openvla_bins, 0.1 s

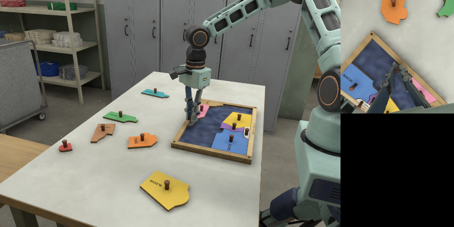R 79 8 936, -2 89 45, -65 -35 67, 13. Base. Camera 1335, 2 -89 -45

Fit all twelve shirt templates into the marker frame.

128 130 130 128 128 128 0 128 128 128
